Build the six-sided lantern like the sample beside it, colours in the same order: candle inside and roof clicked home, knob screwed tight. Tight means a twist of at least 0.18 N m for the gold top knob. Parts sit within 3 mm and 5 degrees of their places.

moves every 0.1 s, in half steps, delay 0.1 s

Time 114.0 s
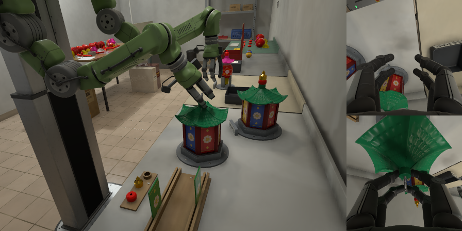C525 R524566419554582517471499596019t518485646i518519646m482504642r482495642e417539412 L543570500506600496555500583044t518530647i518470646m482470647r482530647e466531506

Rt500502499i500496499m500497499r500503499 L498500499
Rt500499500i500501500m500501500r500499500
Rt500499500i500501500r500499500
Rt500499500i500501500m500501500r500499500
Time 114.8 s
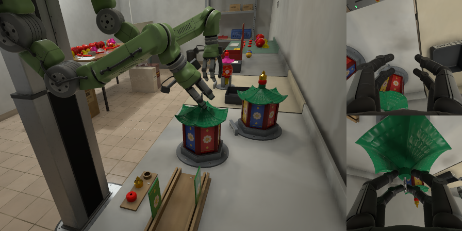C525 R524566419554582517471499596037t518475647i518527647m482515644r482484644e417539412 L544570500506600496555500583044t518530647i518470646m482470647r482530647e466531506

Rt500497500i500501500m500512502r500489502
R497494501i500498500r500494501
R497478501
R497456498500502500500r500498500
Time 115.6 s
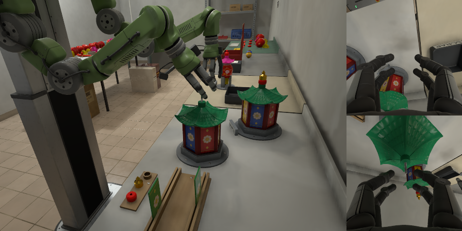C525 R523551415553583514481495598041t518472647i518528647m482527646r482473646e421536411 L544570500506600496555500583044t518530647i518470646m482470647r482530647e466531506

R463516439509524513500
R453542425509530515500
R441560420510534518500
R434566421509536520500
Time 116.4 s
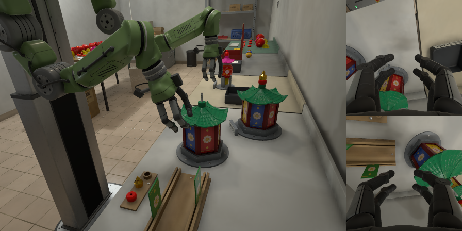C525 R500573386536593505528484594041t518472647i518528647m482527646r482472646e408540408 L543570500506600496555500583044t518530647i518470646m482470647r482530647e466531506

R422572432503536525500
R421570434502534527500
R421568434501534529500
R424568438502532527500
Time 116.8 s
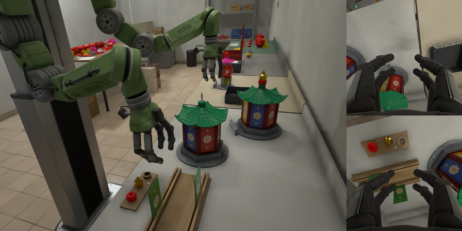C525 R480590369515599501558490581041t518472647i518528647m482527646r482472646e405541407 L543570500506600496555500583044t518530647i518470646m482470647r482530647e466531506

R433558446501528524500
R447546457499522521500
R467534474499514513500
R485526490498506506500
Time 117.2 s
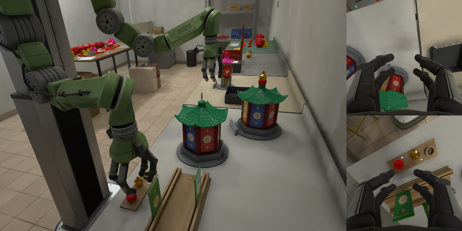C525 R469600360502600501571498571041t518472647i518528647m482527646r482472646e405542405 L544570500506600496555500583044t518530647i518470646m482470647r482530647e466531506

R495516497
R498508499499500502500
R497504501
R497502501
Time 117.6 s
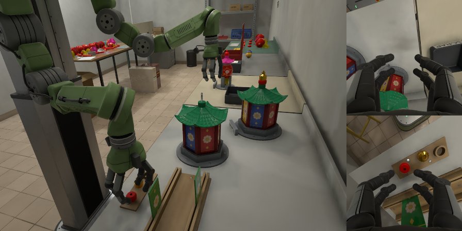C525 R468604359500600500572500570041t518472647i518528647m482527646r482472646e406542405 L543570500506600496555500583044t518530647i518470646m482470647r482530647e466531506

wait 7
R499500502
hold
hold
hold
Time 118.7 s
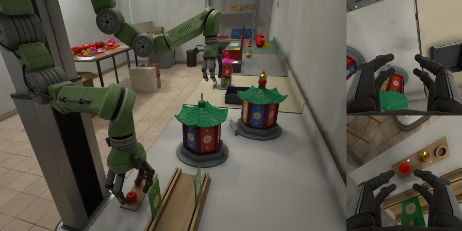C525 R468604359500600500572500570041t518472647i518528647m482527646r482472646e406542405 L543570500506600496555500583044t518530647i518470646m482470647r482530647e466531506

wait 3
R500516500
R502532501
R502534501
R499528502
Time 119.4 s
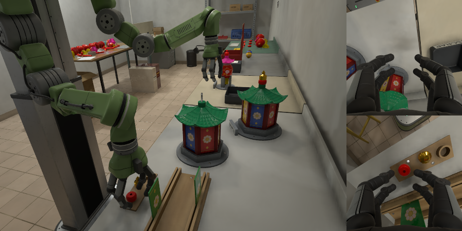C525 R469610359499600500572500570041t518472647i518528647m482527646r482472646e406543404 L543570500506600496555500583044t518530647i518470646m482470647r482530647e466531506

R497516501
hold
hold
Rt501503500i500497500m500498500r500502500
Rt501509500i500492500m500492500r500508500
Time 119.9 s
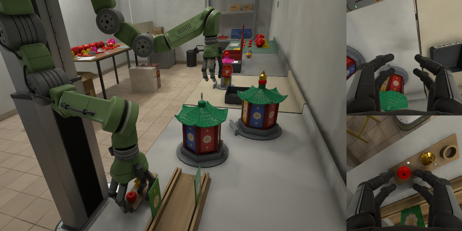C525 R468612359500600500572500570041t518472647i518528647m482527646r482472646e406543405 L543570500506600496555500583044t518530647i518470646m482470647r482530647e466531506

Rt500503500i500498500m500498500r500502500
Rt500505499i500493499m500493499r500507499
Rt500503500i500498500m500499500r500501500
Rt500505500i500495500m500496500r500504500
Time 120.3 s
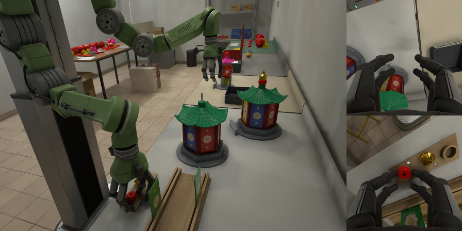C525 R468612359500600500572500570028t518479647i518522646m482521646r482479646e406543405 L544570500506600496555500583044t518530647i518470646m482470647r482530647e466531506

Rt500499500i500501500m500497501r500503501
Rm500496501r500504501
Rt500504499i500496499m500498500r500502500
Rt500509498i500489497m500493497r500507497
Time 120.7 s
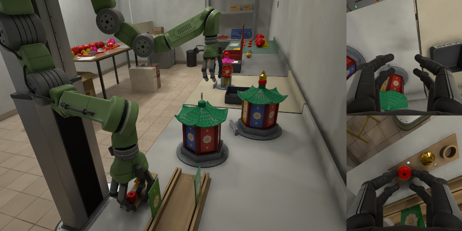C525 R468612359500600500572500570029t518478647i518523647m482518647r482482647e406543405 L543570500506600496555500583044t518530647i518470646m482470647r482530647e466531506

Rt500513496i500484495m500489495r500511495
Ri500483494m500489495r500511495
Rt500512496i500483494m500492497r500508497
hold
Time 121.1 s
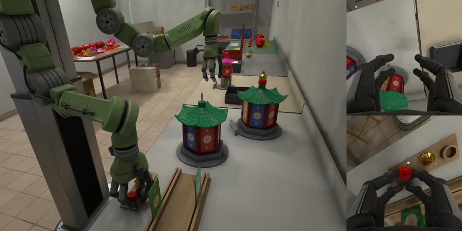C525 R468612359500600500572500570024t518481646i518521646m482508642r482492642e406543405 L544570500506600496555500583044t518530647i518470646m482470647r482530647e466531506

Rm500498500r500502500
Ri500483495m500499500
hold
R500496500
R502480504501496498500
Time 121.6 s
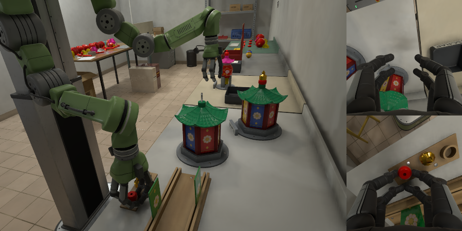C525 R468612359500600500572500570024t518481647i518521647m482507642r482493642e406543404 L543570500506600496555500583044t518530647i518470646m482470647r482530647e466531506

R508460510501492498500
R522446526500488500500
R540438542500484500500
R556428557500480500500
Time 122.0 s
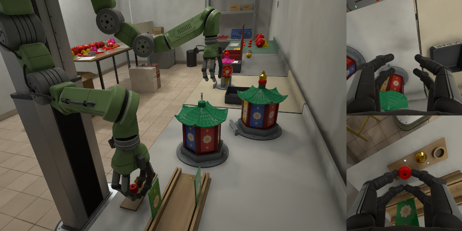C525 R472603363500600500567500575024t518481647i518521647m482507642r482493642e408541405 L543570500506600496555500583044t518530647i518470646m482470647r482530647e466531506

R566422568500478500500
R568420572500478500500
R568418572500476500500
R569418570502476501500
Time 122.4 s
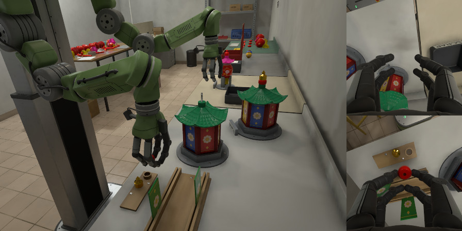C525 R486586377500600499554501584024t518481647i518521647m482507642r482493642e417537405 L544570500506600496555500583044t518530647i518470646m482470647r482530647e466531506

R569420570502476501500
R570422573503476499500
R570424573501476498500
R572424574501478498500e569438518 Le503502499
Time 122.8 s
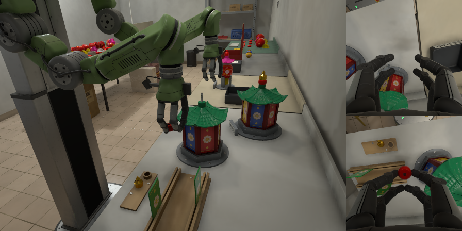C525 R502569393500600500537500593024t518481647i518521647m482507642r482493642e431528407 L544570500506600496555500583044t518530647i518470646m482470647r482530647e466531506

R572428574500478500500e570430520 Le503504499
R568434572500478500500e569430522 Le503504499
R563444568501478498500e565442524
R554462557501482498500
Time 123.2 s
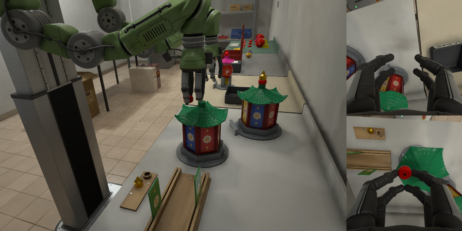C525 R517555409500600499522501598024t518481647i518521647m482507642r482493642e445513413 L544570500506600496555500583044t518530647i518470646m482470647r482530647e466531506

R540482542501488498500
R521502523503494499500
R508512510501496498500
R499514502
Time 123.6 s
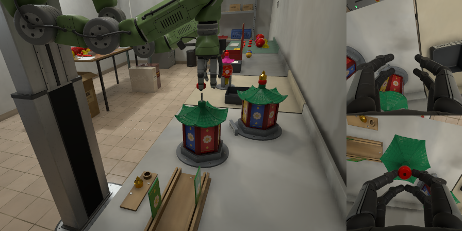C525 R526553417500600500513500599024t518481647i518521647m482507642r482493642e451511415 L544571501506600496555500583044t518530647i518470646m482470647r482530647e466531506

R497508498
R498504499
hold
hold
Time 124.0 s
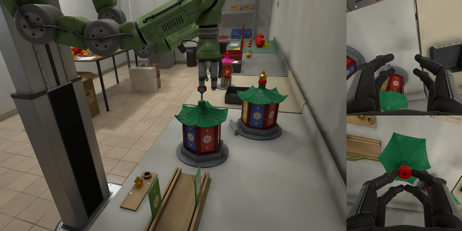C525 R526555417500600500513500599024t518481647i518521647m482507642r482493642e451512415 L543570500506600496555500583044t518530647i518470646m482470647r482530647e466531506

hold
hold
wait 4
R495498497
hold
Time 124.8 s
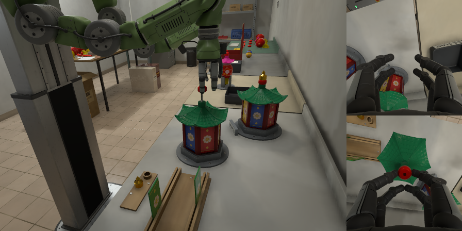C525 R526554417500600500513500599024t518481647i518521647m482507642r482493642e451512415 L544570500506600496555500583044t518530647i518470646m482470647r482530647e466531506

hold
R496500500
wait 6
R497500501
R496502502
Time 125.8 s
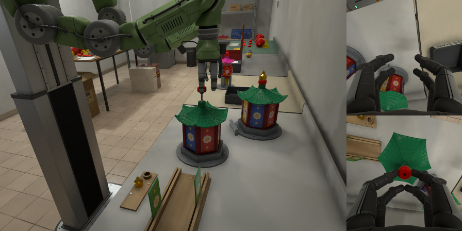C525 R526555417500600500513500599024t518481647i518521647m482507642r482493642e450512415 L544570500506600496555500583044t518530647i518470646m482470647r482530647e466531506

R496504502
R496508500
R497508498
R497510498
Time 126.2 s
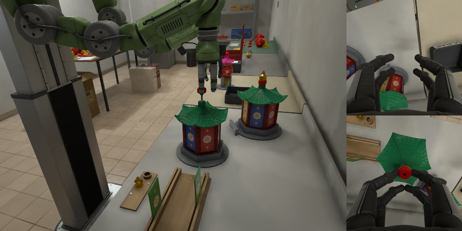C525 R525557418500600500513500599024t518481647i518521647m482507642r482493642e450513415 L544570500506600496555500583044t518530647i518470646m482470647r482530647e466531506

R498510499
R498510499
R497508501
R496510500
